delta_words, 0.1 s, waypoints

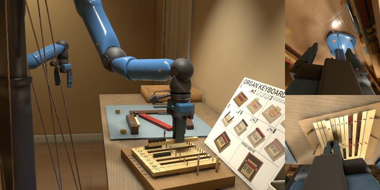R 126 356 986, 0 100 -1, 36 0 -93, 11. L -456 344 1818, 0 100 0, 82 0 -58, 94. Base. Camera 1300, 0 21 98, 100 -2 0

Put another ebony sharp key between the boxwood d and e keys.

R down 1 close 11 L right 0 B500500500
